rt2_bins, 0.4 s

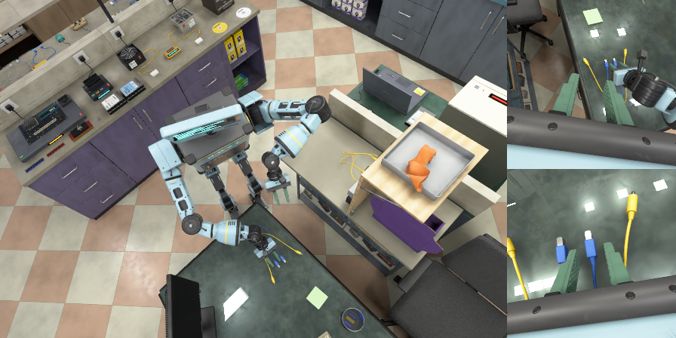R 655 -35 16, 66 12 -74, 18 -98 0, 34. L 500 128 325, 67 -14 -73, -21 -98 0, 34. Base. Camera 984 -69 1677, -46 10 -88, 47 87 -14

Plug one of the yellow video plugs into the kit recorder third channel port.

0 128 128 128 128 128 128 254 128 128 128 128 128 128 176 128 128 128
